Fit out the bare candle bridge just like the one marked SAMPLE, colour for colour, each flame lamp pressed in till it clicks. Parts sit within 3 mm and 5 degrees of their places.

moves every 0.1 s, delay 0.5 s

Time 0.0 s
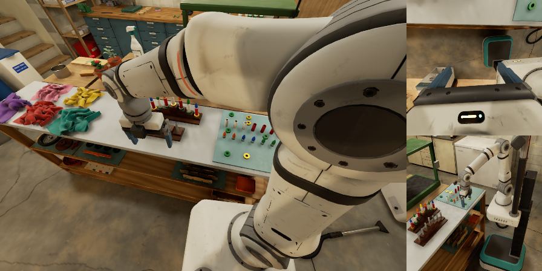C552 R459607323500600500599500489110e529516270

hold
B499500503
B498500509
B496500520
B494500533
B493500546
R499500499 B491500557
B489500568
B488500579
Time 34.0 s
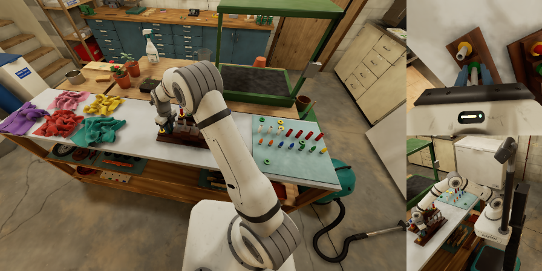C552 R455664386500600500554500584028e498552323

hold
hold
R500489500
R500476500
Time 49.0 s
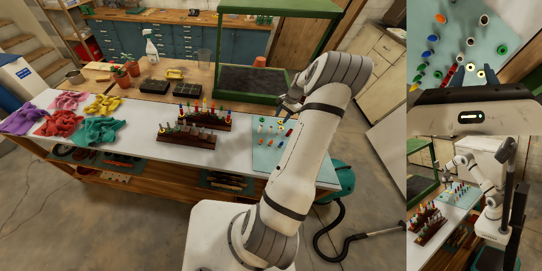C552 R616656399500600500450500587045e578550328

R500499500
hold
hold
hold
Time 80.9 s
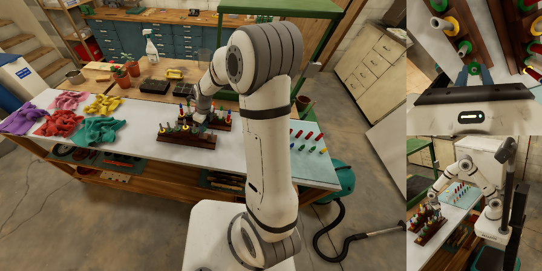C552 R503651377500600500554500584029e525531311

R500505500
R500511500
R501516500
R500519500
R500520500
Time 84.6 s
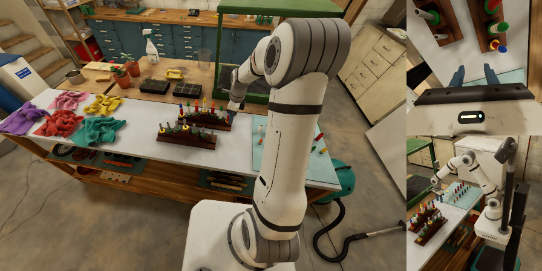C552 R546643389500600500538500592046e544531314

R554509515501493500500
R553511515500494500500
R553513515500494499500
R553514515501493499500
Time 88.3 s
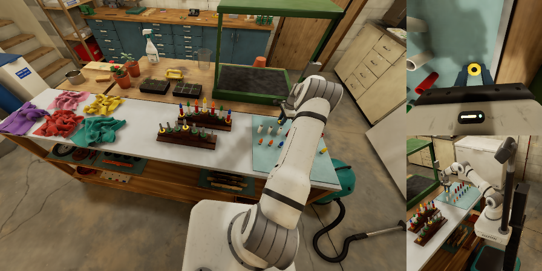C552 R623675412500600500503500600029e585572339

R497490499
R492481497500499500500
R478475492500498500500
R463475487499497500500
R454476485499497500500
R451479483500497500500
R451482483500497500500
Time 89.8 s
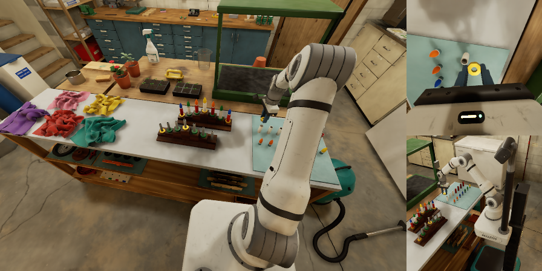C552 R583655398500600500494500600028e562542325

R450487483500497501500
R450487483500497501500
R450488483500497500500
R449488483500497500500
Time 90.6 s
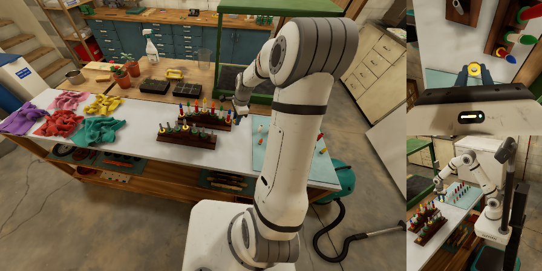C552 R540644383501600501485499599028e541528310

R481501494500499500500
R491503497
hold
hold
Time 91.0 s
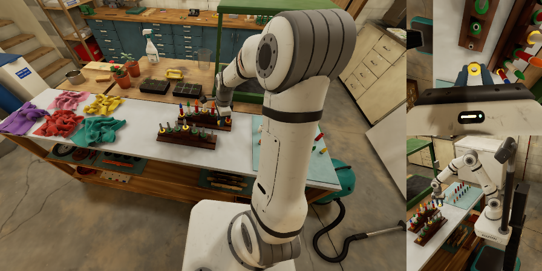C552 R519640376500600501481500598028e534525303

hold
hold
hold
hold
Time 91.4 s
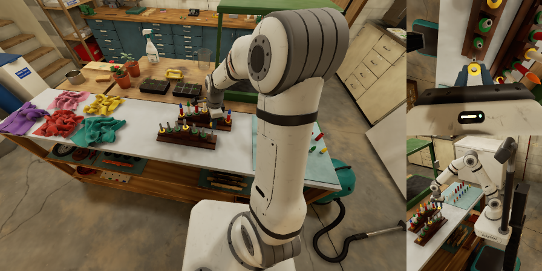C552 R514641375500600501480500598028e532525303

R500509500
R500518500
R500524500
R500524500
R500519500500499500500
R500515500
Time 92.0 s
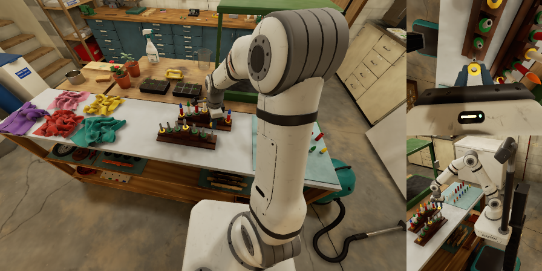C552 R514641375500600501480499598028e532526304

R500518500
R501525499
R500530500
R501530500
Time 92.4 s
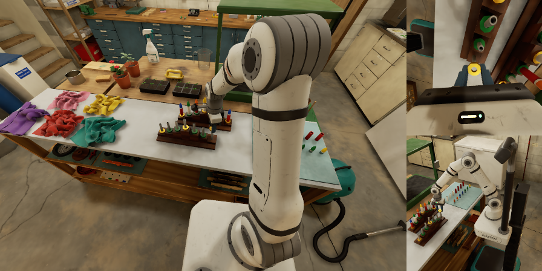C552 R514651375500600500480500598028e530529309

R501523500
R500514500
R500506500
hold
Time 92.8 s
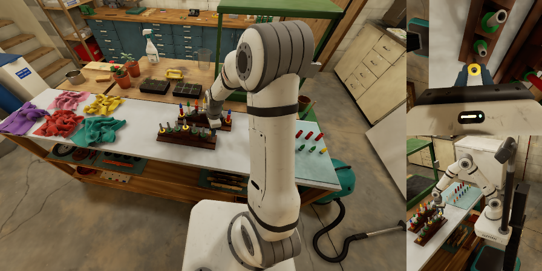C552 R514660375500600500479500598028e529533315

hold
R500499500500500500517
hold
hold
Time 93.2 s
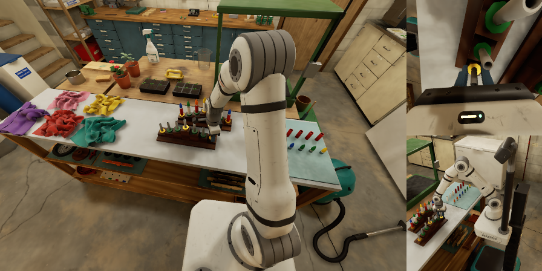C552 R514669375500600500479500598028e528536319

hold
hold
hold
hold
hold
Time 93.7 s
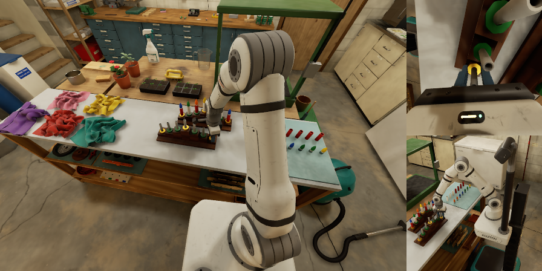C552 R514669375500600500479500598037e528536319

R500489500
R500475500500500500488
R500459499
R504452499500501500500
R522461502499503500500
R543477505499505500500
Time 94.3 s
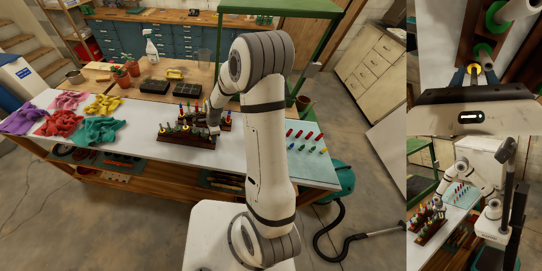C552 R514668375500600500479500598045e528535318

R555491506500505500500
R557497505500505500500
R557500505500506500500
R558502506500506500500
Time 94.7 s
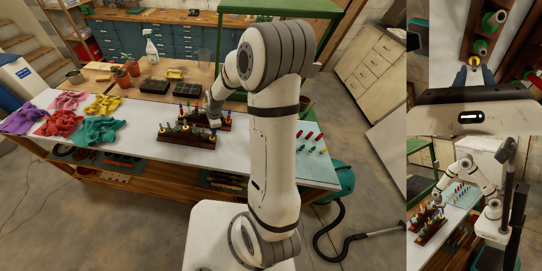C552 R516651375500600501480499598033e533528308

R559504506500506499500
R558504505500506499500
R558505505500506499500
R558505506500506499500
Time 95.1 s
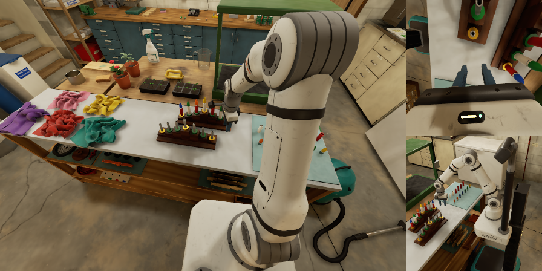C552 R538647377500600500488500599033e543527308

R558506506500505499500
R557507506500505500500
R557507505500506500500
R557507505500506499500
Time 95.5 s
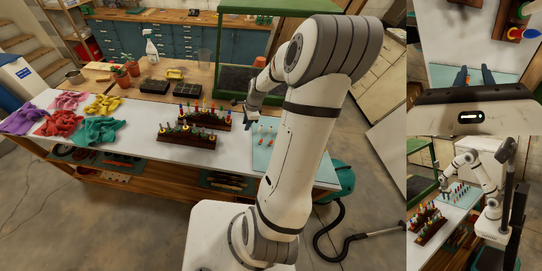C552 R563648379499600500497500600033e553529311

R557508506500506499500
R557510506500506499500
R554511505500505499500
R548511505501505499500
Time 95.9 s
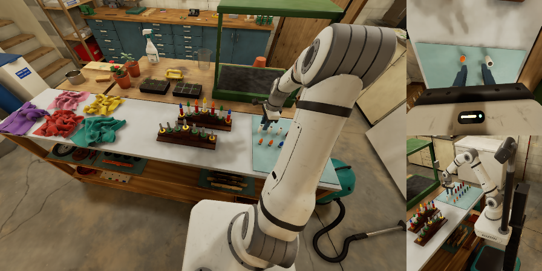C552 R588651382499600500505500600033e565534315

R535510503501504500500
R521509502
R509505501500501499500
hold
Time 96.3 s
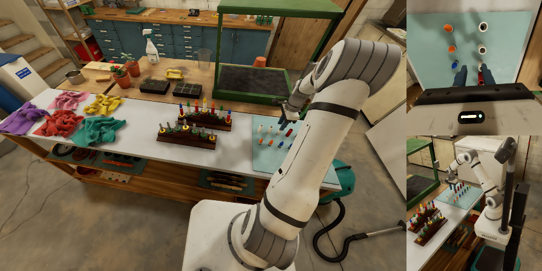C552 R612655384500600499514501599033e577542319

R500500500
hold
R500500500
hold
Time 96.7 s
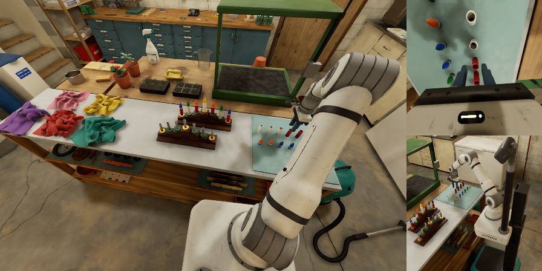C552 R625659386499600500518500598033e584547322

hold
R500505500
R500509500
R500512500
R500512500
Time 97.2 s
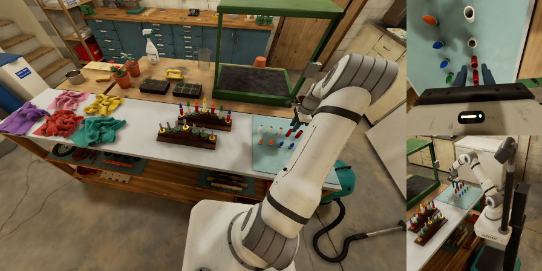C552 R626659386500600500518500598033e584547322

R500512500
R500512500
R500511500
R500510499
hold
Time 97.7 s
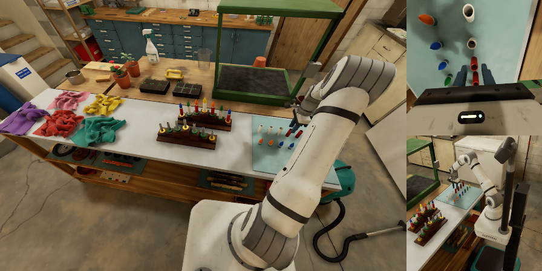C552 R626663386500600500518500598033e585549323

R500502500
hold
R500500500500500500466
hold
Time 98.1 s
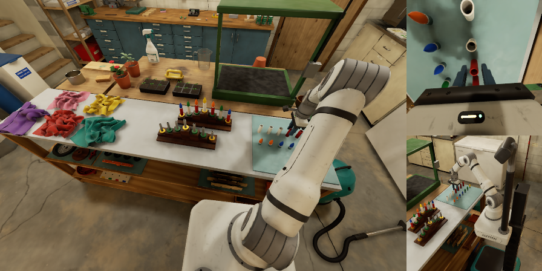C552 R626668386500600500518500598033e586552325

hold
hold
hold
hold
hold
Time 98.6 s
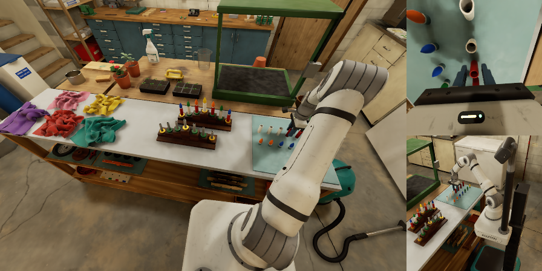C552 R626669386500600500518500598033e586552325

hold
R500490500
R499479500
R492466500
R482459500
R468459500
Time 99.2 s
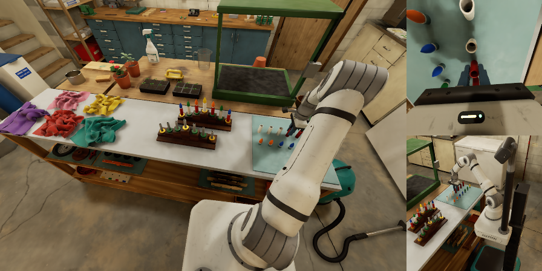C552 R626669386500600500518500598019e586552325

R457465500
R451472500
R448477501
R446481501
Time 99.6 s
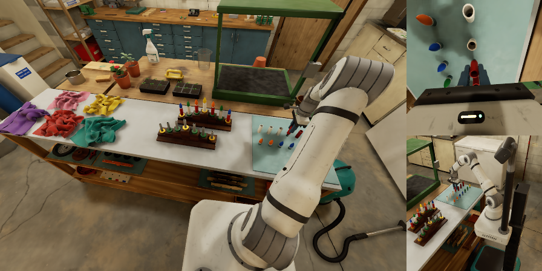C552 R623659386500600500519500598019e581545320

R445483501
R445485500
R445487500
R444488501
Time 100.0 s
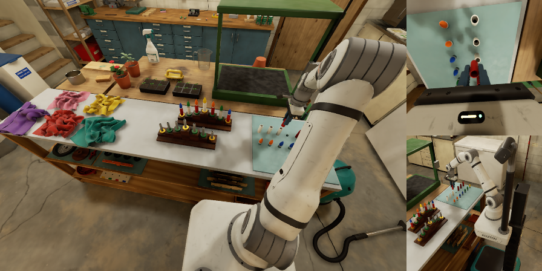C552 R605645386501600500519500598019e569535315

R444489501
R444490501
R444490500
R443491501
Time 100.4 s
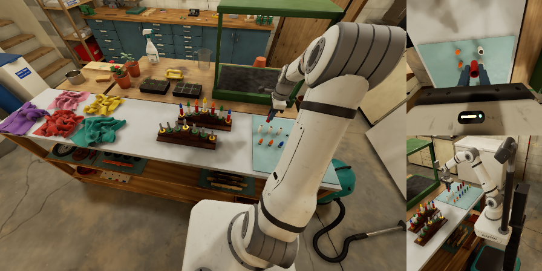C552 R582638386501600500519500598019e557529310

R443492501
R444493501
R444494501
R443494501
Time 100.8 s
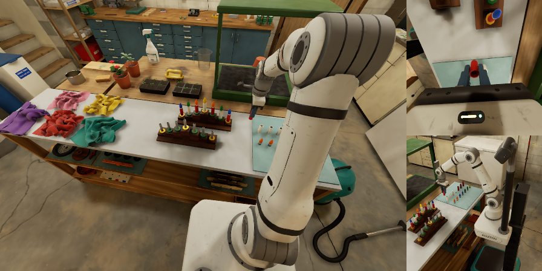C552 R558633387501600500519500598019e547526307

R443495500
R443495500
R443496501
R443496501
